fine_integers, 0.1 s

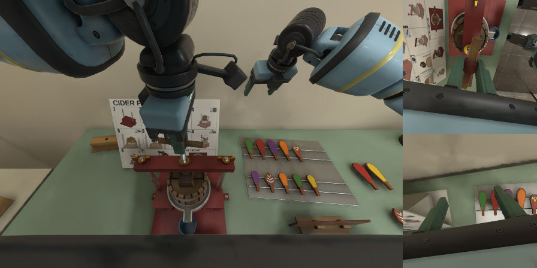R 617 -210 292, 41 3 -91, 7 -100 0, 80. L 341 41 341, 0 1 -100, -99 12 0, 21. Base. Head 0 48. Camera 173 0 552, 67 0 -74, 0 -100 0
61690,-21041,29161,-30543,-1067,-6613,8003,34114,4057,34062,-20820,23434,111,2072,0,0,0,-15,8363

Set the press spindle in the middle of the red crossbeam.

61681,-21042,29167,-30542,-1068,-6614,8003,34118,4059,33569,-20822,23426,110,11,3,-2,0,-19,8364
